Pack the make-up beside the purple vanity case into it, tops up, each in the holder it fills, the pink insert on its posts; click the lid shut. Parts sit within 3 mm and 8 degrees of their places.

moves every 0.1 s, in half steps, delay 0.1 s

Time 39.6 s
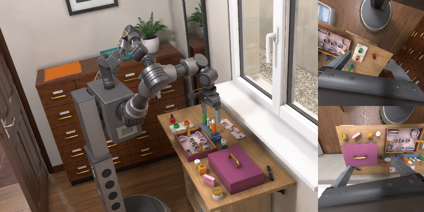C527 R535708617500600500454500589110e476634592 L460718725500600500454500589110e434636782

hold
B500500496
B501500486
B502500471
R499500496 B503500457
B503500445
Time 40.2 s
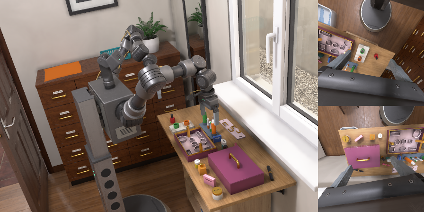C527 R531707610500600500459500591110e472634589 L462718721500600500459500591110e438636780

R498500494 L500500496 B503500436
B504500429
B505500425
B505500423
R500500500 B504500425
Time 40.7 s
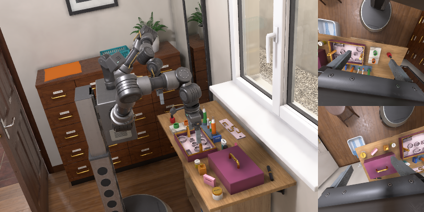C527 R508707577500600500483500598110e448634573 L470718702500600500483500598110e460636767

B504500429
B504500437
B503500447
R501500504 B502500459
B502500473
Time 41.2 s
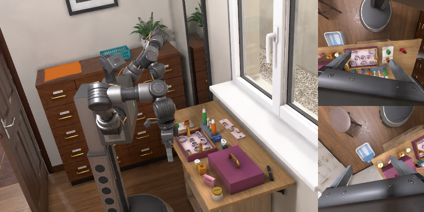C527 R481708553500600500506500600110e419634563 L472718684500600500506500600110e478636748

R504498505 B501500486
L501500504
hold
hold
hold
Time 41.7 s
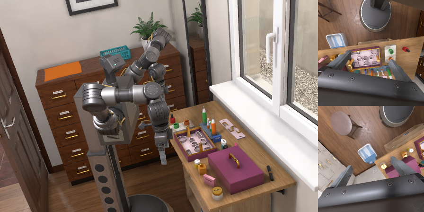C527 R476707551500600500509500600110e414634562 L472718681500600500510500600110e481636744

hold
hold
R498500501
R494502500503500501500
R485506499508502499500
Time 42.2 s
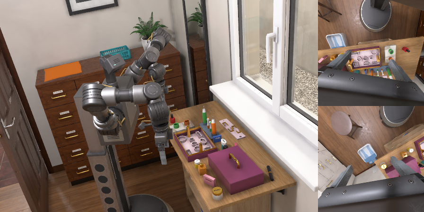C527 R476708551500600500509500600110e414634562 L472718681500600500509500600110e481636744

R476510499513504499500
R470516499517504500500
R461520500523504500500
R455526507530504499500
R451530512534504500500e453542460
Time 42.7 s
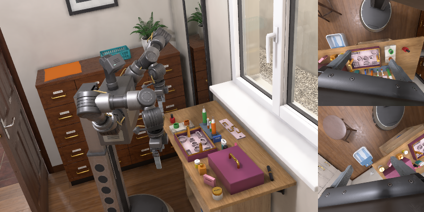C527 R470711551501599514512486598110e408639557 L472718681500600500509500600110e481636744

R450534519539502500500
R450536526545500500500
R452540536553498499500
R455542545557494497500
R463540555558490495500
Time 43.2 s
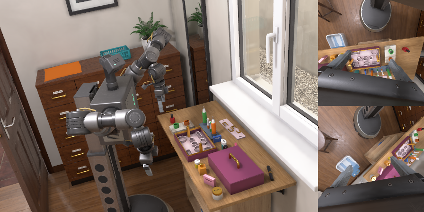C527 R458720557502588548512452587110e396653546 L472718681500600500509500600110e481636744

R473538562559486492500
R482534565558482488500
R496534566554478484500e502616461
R507532564544472476500e519620465
R522536562535470469500e532614473
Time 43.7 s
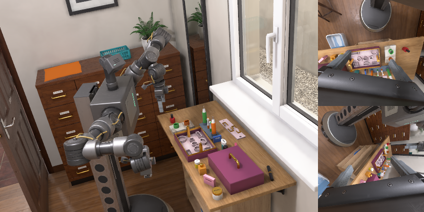C527 R454728572500556583495418556110e391678534 L472718681500600500509500600110e481636744

R536538559525466460500e547604477
R550540558515466451500e557588487
R564540559506466444500e568580493
R575536561500466438500e577568498
R583528564494464436500e589552504
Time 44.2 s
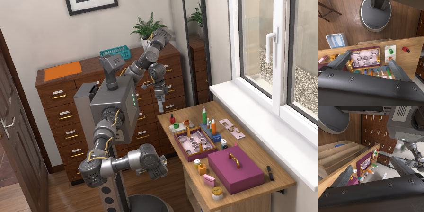C527 R465738586494544589450421536110e402702530 L472718681500600500509500600110e481636744

R589520570492462435500e599536513
R589512579488460436500e609520516
R586506589487458439500e614506524
R578500596484456442500e619490531
R569498600484454448500e620474539
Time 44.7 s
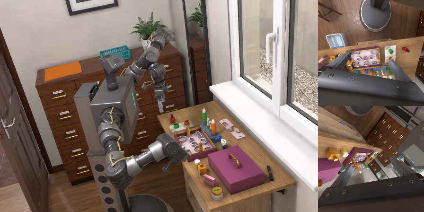C527 R485742604490556582409461516110e427711532 L472718681500600500509500600110e481636744

R559498604480452454500e625458550
R548498602477450457500e620444561
R539498596471450460500e612424568
R531498585470450460500e599412578
R526498573467452464500e587404580
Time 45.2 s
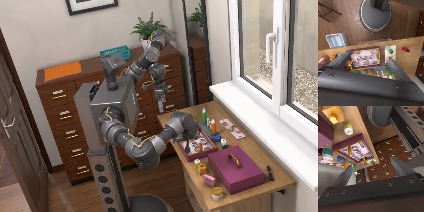C527 R498742627483575564402496479110e456700545 L472718681500600500509500600110e481636744

R524498557465456466500e569398583
R525496542464460467500e554396584
R526494529462464468500e539398584
R526492518460466468500e529398585
R526490507461470470500e517404582
